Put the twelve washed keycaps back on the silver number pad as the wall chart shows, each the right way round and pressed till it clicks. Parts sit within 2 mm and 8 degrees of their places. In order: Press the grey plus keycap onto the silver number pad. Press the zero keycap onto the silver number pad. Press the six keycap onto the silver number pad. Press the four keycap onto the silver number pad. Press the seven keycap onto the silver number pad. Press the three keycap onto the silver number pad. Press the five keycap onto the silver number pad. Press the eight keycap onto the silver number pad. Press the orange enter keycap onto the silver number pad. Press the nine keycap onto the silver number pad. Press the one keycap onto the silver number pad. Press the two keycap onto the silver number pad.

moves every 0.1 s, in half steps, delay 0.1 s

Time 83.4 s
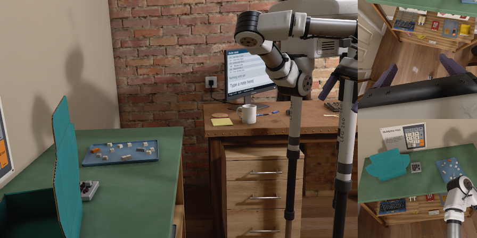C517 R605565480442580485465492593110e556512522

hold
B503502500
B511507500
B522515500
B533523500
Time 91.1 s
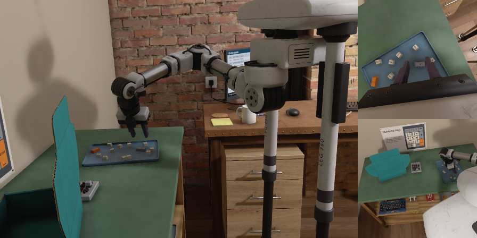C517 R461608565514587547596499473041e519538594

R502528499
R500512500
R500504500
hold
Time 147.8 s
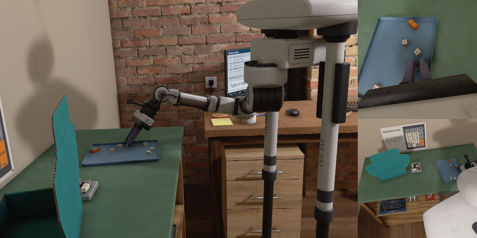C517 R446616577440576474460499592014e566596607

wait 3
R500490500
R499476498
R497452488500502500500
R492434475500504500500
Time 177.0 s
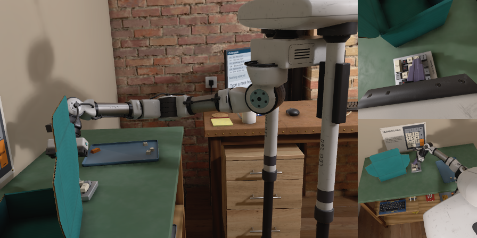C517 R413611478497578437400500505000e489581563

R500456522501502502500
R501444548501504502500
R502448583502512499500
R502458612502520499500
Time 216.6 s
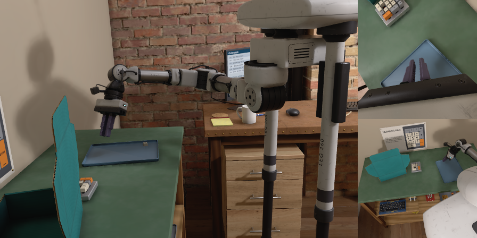C517 R434598548474587458414500552019e531562605

R598510599496568506500
R593522593493564508500
R584538582490556511500e630648498
R562552559491540509500e563770456
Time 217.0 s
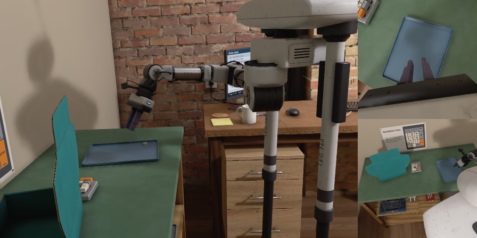C517 R453601568454584473447498585022e564561613

R538562537494526505500e509792421
R520558519498516501500e494688427
R511556508e496610449
R502528504e498538481
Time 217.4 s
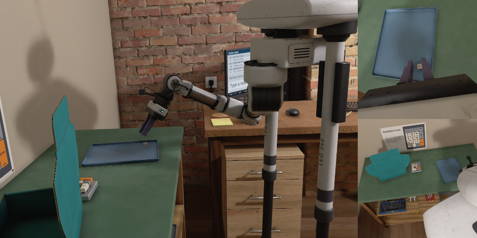C517 R462610576444580479466500594022e572605603

hold
hold
R499500498
hold
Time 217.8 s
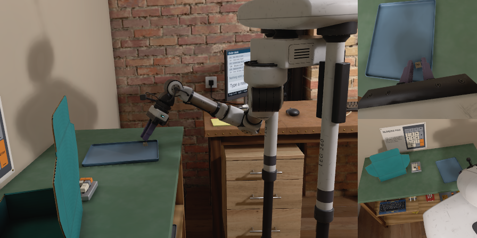C517 R462613577444581480467500594022e572610601

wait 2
R498506496
R497510495498498501500
R498514496
R500514500
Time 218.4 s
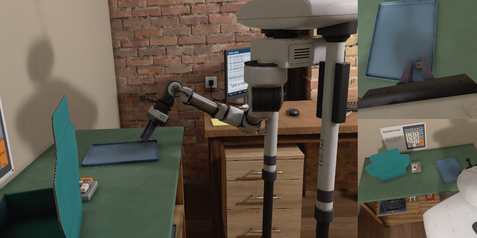C517 R462614576444581480466500594022e572610600

R500512500e499516489
R500508500e494520487
hold
hold
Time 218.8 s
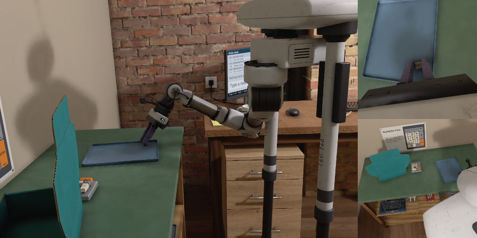C517 R462616576444580479466500594022e572613598

hold
R500500500500500500478
hold
hold
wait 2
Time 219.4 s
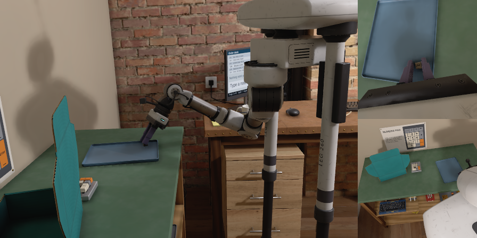C517 R462617576444580479466500594018e572614598

hold
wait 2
R500488500
R498472496
R495448485502498499500
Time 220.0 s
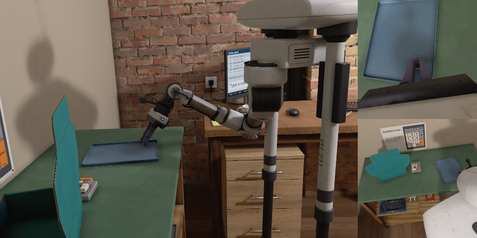C517 R461615576444580479466500594013e572613598

R486432467502492499500
R473428433505480496500
R461438404505468493500
R452458381507458492500
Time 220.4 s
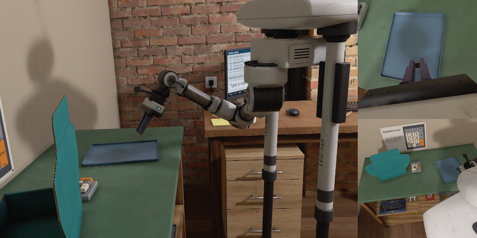C517 R458602567448582476457499590013e563604603

R450478371505452493500
R450492367504450494500
R450498367502450495500
R450500367500450496500
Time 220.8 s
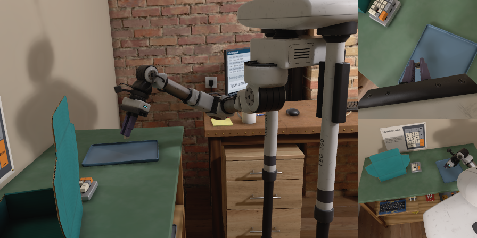C517 R448598541463586465430499572013e539593603

R450500367496450497500e386484442
R450500367496450500500e389490431
R450500367492450502500e398490425
R450502367490452503500e404488420
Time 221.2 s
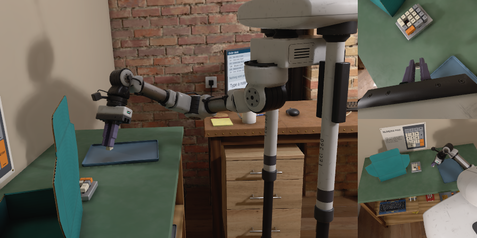C517 R437598514479586453410501543013e516589592

R450506368488452503500e412492413
R455516378489458505500
R459524391489466505500
R467534416493478503500
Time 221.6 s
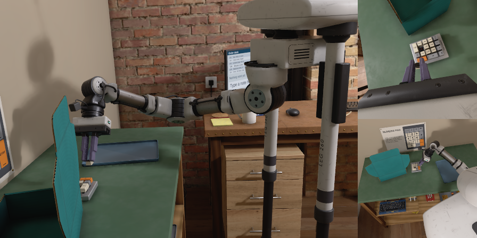C517 R428600489494582443401502512013e498587575

R477542442495488503500
R486538471
R494528487
R497514499
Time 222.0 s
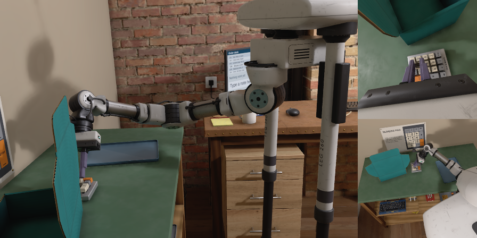C517 R423607478498580440400500504013e492589565

R500506500
hold
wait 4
R497504499503498501500
R497506499503496501500
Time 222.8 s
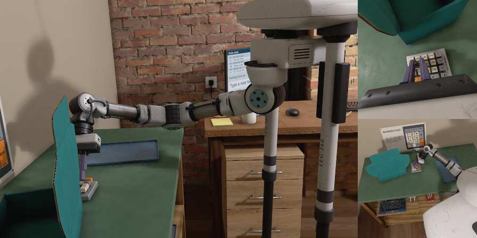C517 R423608478497580440400500505013e492590565

R497508499
R498508501500498500500
R500506500
R500504500
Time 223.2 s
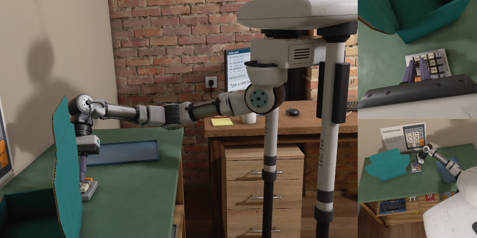C517 R423610478498581441400500503013e492590564

hold
hold
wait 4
R499502498497500499500
hold
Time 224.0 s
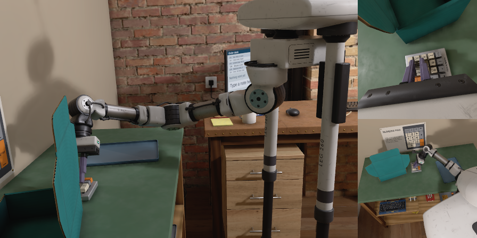C517 R423610478498581441400500502013e492590564

R500502500500500500510
R500500500500500500506
hold
hold
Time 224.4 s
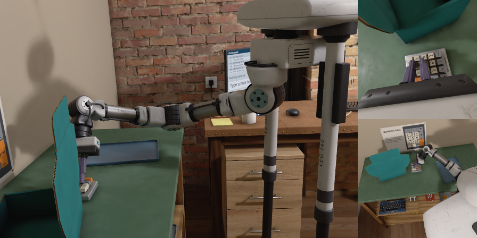C517 R423611478499580440400500502013e492590564

hold
hold
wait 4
R500496500
R501492502
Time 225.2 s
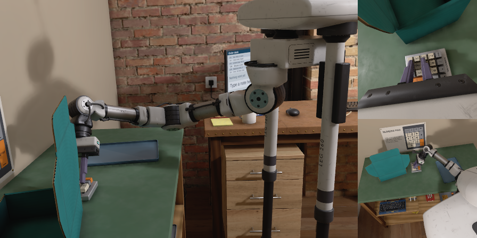C517 R423611478499580440400500502019e492590564

R501492502
R500496500
hold
R500500500500500500481
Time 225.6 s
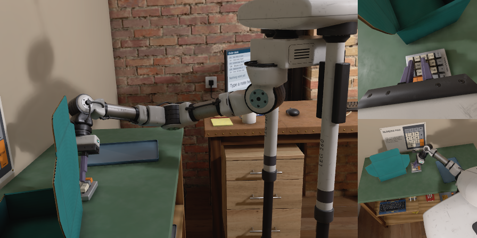C517 R423609478499580440400500502019e492590564

hold
hold
hold
hold
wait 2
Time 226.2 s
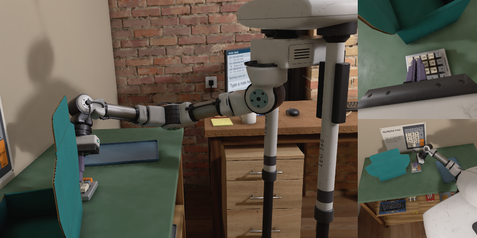C517 R423609478499580440400500502000e492590564

hold
R500502500
R500508500
R501514497
R501516497
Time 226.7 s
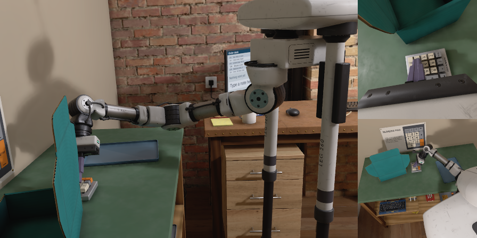C517 R423610478499580440400500502000e492590564

R501514497
hold
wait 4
R501506497
R500500500
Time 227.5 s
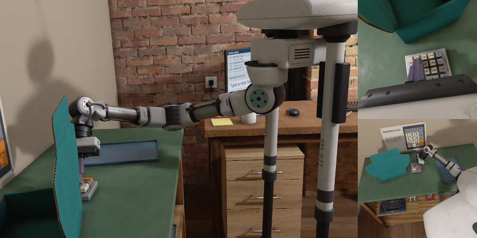C517 R423611478498580440400500503000e492591565

R500492500
R500480500
R500458504
R500440513500500500540
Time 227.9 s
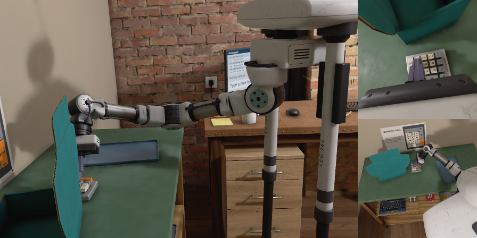C517 R423608478499580440400500502000e492590564

R500428533498500501540
R501420553498500501540
R502426565497500499540
R502438564497500499540
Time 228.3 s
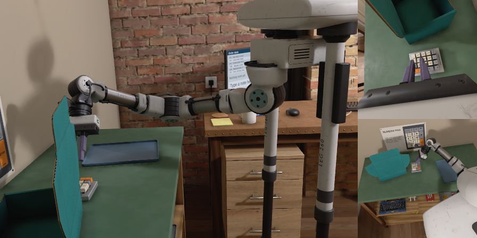C517 R423594485498580440400500502021e492583568

R500454555497500499532
R499464545
R499476531
R501484520
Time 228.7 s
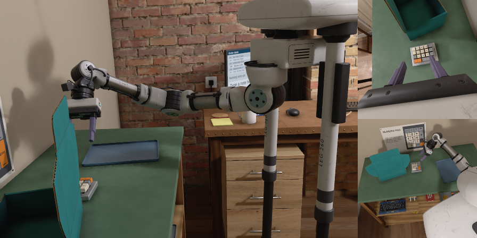C517 R423585496498579438400500503060e494578573

hold
hold
hold
hold
